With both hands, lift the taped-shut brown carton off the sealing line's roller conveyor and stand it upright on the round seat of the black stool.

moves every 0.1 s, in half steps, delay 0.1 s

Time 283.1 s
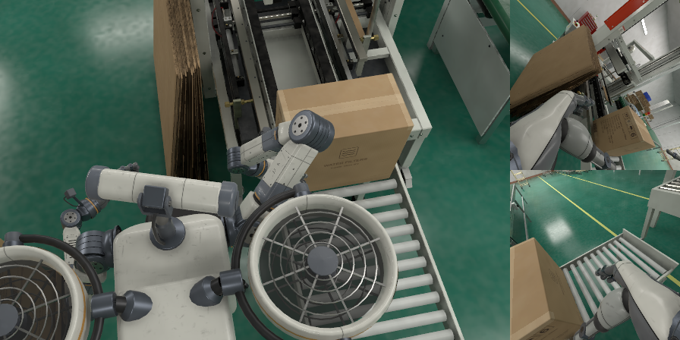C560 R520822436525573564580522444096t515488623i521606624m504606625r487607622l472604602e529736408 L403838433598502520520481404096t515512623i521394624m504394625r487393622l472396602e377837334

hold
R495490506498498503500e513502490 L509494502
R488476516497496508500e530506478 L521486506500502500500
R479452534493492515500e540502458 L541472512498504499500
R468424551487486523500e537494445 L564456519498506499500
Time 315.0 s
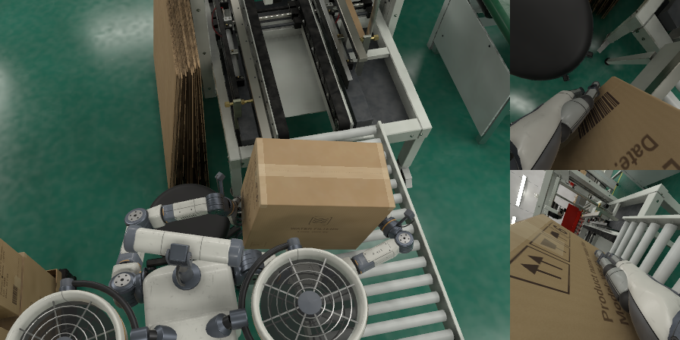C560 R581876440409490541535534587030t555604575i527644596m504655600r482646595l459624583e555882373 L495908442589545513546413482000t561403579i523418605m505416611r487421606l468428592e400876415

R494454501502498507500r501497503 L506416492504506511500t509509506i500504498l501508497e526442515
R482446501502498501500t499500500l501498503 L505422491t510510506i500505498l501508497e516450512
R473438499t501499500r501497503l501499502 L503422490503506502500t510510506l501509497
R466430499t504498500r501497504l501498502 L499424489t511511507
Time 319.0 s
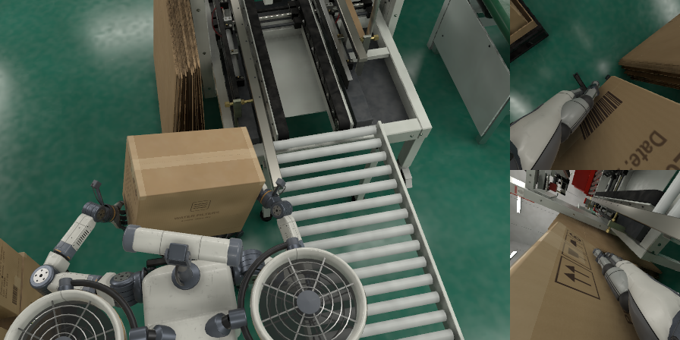C560 R474888466402488518513533593030t557603574i527644597m504653602r482645598l460623585e537906370 L387922445583545534550414490000t561402578i523419605m505416611r487421606l466433591e337871362

R464514487503500480500r501500500l500501497 L512538501516508489500
R461522488503500477500t498500501l500499502 L510544500515506487500t514513507l498503499
R465520490504500478500t498500501m499500500 L507544501514506485500t514513506
R470514490505500481500t498501500m499501499r499500499 L504540501511506486500t513513506l499502500
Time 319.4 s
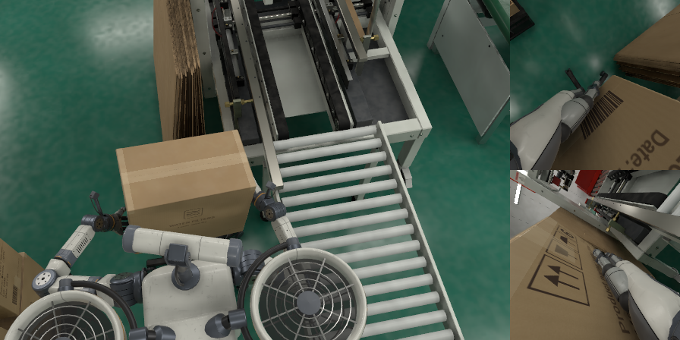C560 R468891464402500518517528594030t558603575i527643597m505652603r483644599l460624583e537905371 L386933444587534535542411484000t563403579i524420605m505416611r487421606l465434590e338874359

R478510493503500482500t498501500 L502536501511504486500t513513505i499505499
R485506496502500484500r499501498 L497530500511504489500l499500500
R492502497503500487500r499502497 L496520502512504494500t511511505i499503499
R497498498505500491500 L496510505511502496500t512511505l502497500
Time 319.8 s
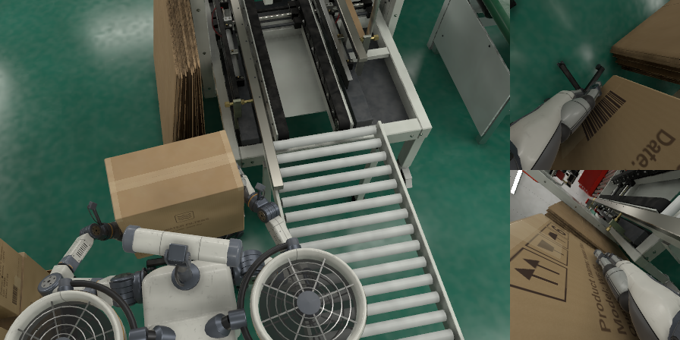C560 R463894462402512518520523595030t556604575i527643597m504653602r483642601l460623585e535907373 L385944443591521535529407479000t563405579i523422605m505416611r487421606l464435591e341882359

R501498498502500494500 L495500506i500501500l504497500
R503498500501500496500 L496500505507502501500t509508504
Lt506505503i500497501
L502494504t505504502i500497500
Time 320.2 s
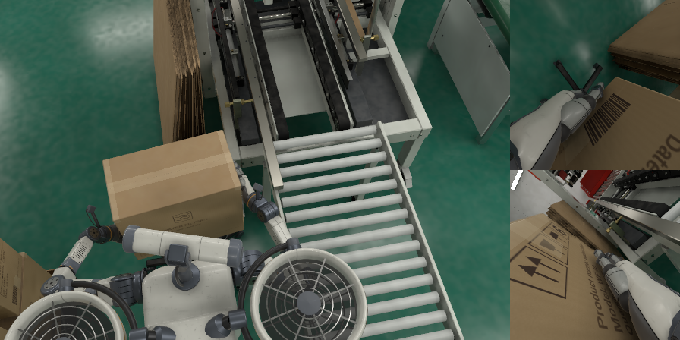C560 R463894462403515518521521595030t556604575i527643597m504653602r483642602l460623585e536907373 L384945443592518536527407477000t566408582i523423605m505416611r487421606l468432591e341884358

Li500497500
Lt507505501
L502494504t506504501
R502496501 L499496502
R508492503 L494498498505500504500t505503500
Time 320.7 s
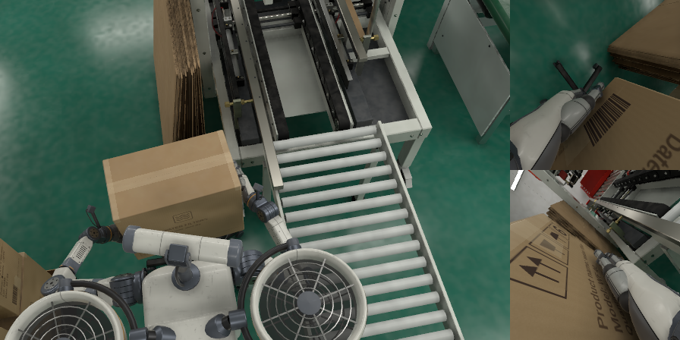C560 R464894462403515518521521595030t556604575i527643597m504653602r483642602l460623585e536906373 L384945443592518536528407476000t567408582i523420605m505416611r487421606l468432591e342884358

R515486507500500503500 L484502485504500505500t503502500
R518480509499500504500 L473504469502498507500t502501500
R524474508 L468506450502500507500t496496499
R531468506500500503500 L464500439504500505500t495495498
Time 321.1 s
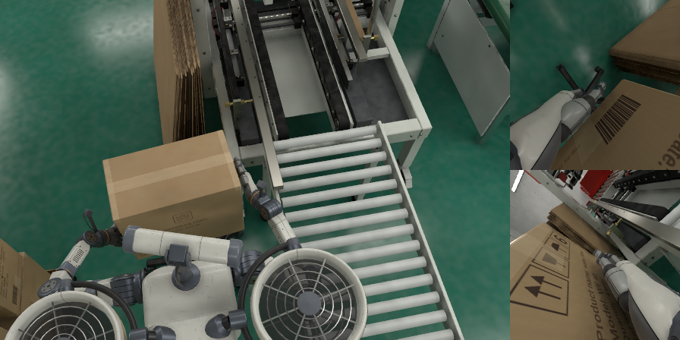C560 R467890464403514518521522595030t556604575i527643597m504653602r482642602l460623585e538905374 L380946438591521537531408475000t569409582i523420605m505416611r487421606l468432591e340882355

R536464500499502502500 L467486434503500502500t496496498
R538460494500504500500 L473470431504500501500t498498498
R540458488500506500500 L477454429504500501500
R540458488500506500500 L484444429504500501500
